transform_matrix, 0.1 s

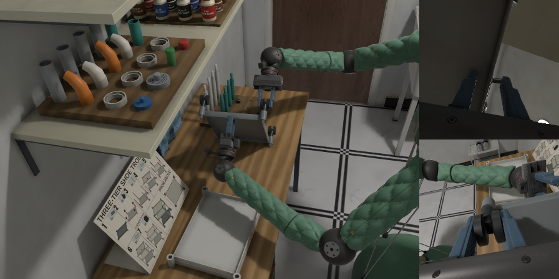R 723 -30 333, -4 84 -53, 100 5 0, 35. L 846 36 288, 4 -84 54, -3 54 84, 35. Base. Camera 446 1259 1298, 29 -70 -65, -95 -30 -10
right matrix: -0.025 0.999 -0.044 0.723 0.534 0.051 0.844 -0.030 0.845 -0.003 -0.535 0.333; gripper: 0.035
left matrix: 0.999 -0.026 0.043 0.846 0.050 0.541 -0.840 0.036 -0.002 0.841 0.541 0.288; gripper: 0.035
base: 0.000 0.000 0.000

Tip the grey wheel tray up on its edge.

right matrix: -0.025 0.999 -0.047 0.723 0.530 0.053 0.846 -0.030 0.847 -0.004 -0.531 0.333; gripper: 0.025
left matrix: 0.999 -0.026 0.044 0.846 0.051 0.541 -0.840 0.026 -0.002 0.841 0.541 0.295
